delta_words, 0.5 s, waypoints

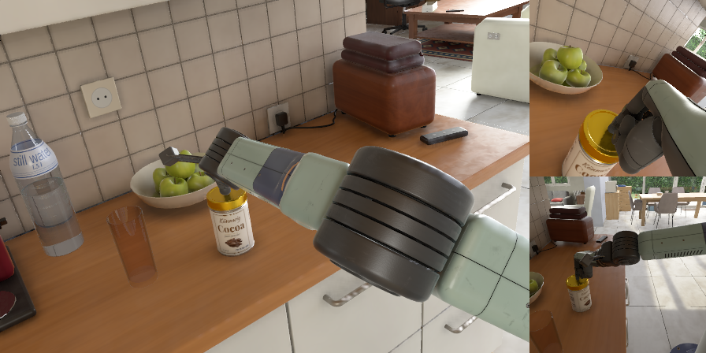R -132 445 850, -19 91 37, 11 -35 93, 0, tips 21 44 80, 18 46 124, 6 44 75, -10 40 66, -23 39 60. Camera 1434, -6 45 89, 99 13 0

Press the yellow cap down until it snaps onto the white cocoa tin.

R right 1 up 12 near 1 tipnear 1t500501500i499503501m501499501r500499500l500500500
